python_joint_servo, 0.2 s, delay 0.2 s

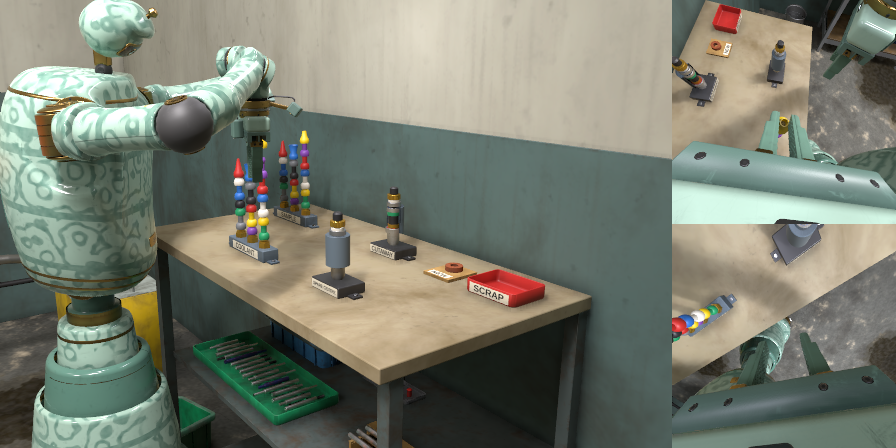R joints 103 40 -75 115 151 -133 111, 412 -158 1095, -1 -1 -100, 26 -97 0, 44. L joints 106 43 -73 130 111 -79 54, 411 37 1157, 33 -58 -75, -87 -50 1, 14. Torso joints 317. Base. Camera 539 -1540 1347, 3 97 -25, 100 -3 -1
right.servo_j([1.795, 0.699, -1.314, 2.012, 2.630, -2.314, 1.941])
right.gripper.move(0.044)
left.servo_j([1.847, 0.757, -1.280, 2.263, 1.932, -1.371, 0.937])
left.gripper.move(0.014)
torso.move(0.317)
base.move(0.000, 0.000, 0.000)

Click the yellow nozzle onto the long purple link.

left.servo_j([1.842, 0.758, -1.283, 2.267, 1.923, -1.370, 0.939])
left.gripper.move(0.000)
